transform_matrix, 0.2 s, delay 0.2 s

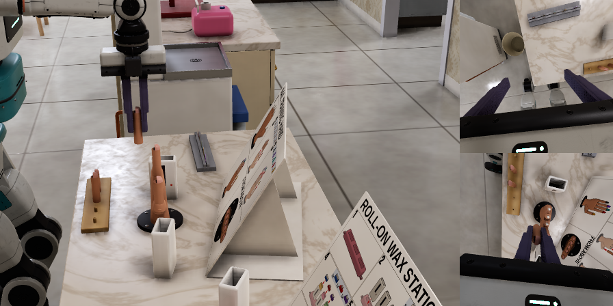R 474 -468 241, -1 0 -100, 100 4 -1, 17. L 440 -4 276, 0 0 -100, 0 -100 0, 128. Base. Camera 559 -1841 802, 7 91 -42, 100 -8 -1
right matrix: -0.041 0.999 -0.007 0.474 0.999 0.041 0.002 -0.468 0.003 -0.007 -1.000 0.241; gripper: 0.017
left matrix: 1.000 0.001 0.001 0.440 0.001 -1.000 0.001 -0.004 0.001 -0.001 -1.000 0.276; gripper: 0.128
base: 0.000 0.000 0.000

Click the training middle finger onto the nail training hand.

right matrix: -0.042 0.999 0.002 0.508 0.999 0.042 -0.003 -0.468 -0.003 0.002 -1.000 0.208; gripper: 0.000
left matrix: 1.000 0.001 0.000 0.440 0.001 -1.000 0.000 -0.004 0.000 0.000 -1.000 0.276
